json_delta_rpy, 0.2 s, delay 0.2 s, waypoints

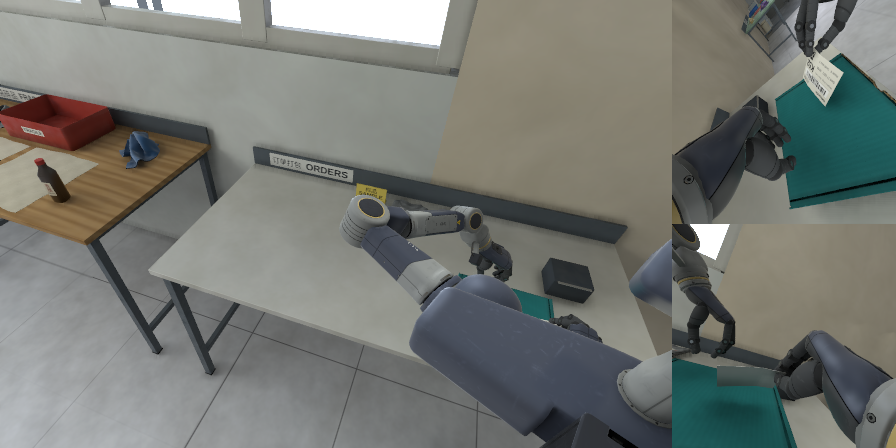R 382 74 184, 67 49 -55, 62 4 78, 0, tips 16 38 123, 20 49 125, 4 50 125, -13 47 122, -27 49 109. L 431 258 157, 7 -2 -100, -50 86 -5, 22, tips 15 -28 124, 21 -65 126, 4 -65 125, -13 -66 122, -27 -68 109. Base. Camera -363 179 923, 57 48 -66, 67 -74 4

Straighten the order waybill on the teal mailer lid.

{"right": {"position": {"x": 7.1, "y": 26.1, "z": -3.5}, "rotation": {"roll": 2.2, "pitch": 0.2, "yaw": -1.5}, "thumb": {"thumb_x": 0.2, "thumb_y": 8.0, "thumb_z": -2.2}, "index": {"index_x": -0.1, "index_y": -7.0, "index_z": -2.9}, "middle": {"middle_x": 0.2, "middle_y": -2.1, "middle_z": -1.1}, "ring": {"ring_x": 0.0, "ring_y": -0.1, "ring_z": 0.0}, "little": {"little_x": 0.0, "little_y": 0.2, "little_z": -0.1}}, "left": {"position": {"x": -0.6, "y": 0.1, "z": -0.2}, "thumb": {"thumb_x": 0.1, "thumb_y": -0.2, "thumb_z": 0.0}, "index": {"index_x": 0.0, "index_y": -0.1, "index_z": 0.0}, "middle": {"middle_x": 0.0, "middle_y": -0.1, "middle_z": 0.0}, "ring": {"ring_x": 0.0, "ring_y": -0.1, "ring_z": 0.0}, "little": {"little_x": -0.1, "little_y": -0.2, "little_z": 0.0}}, "base": {"forward": 0.2, "left": 0.0, "turn_left": 0.0}}
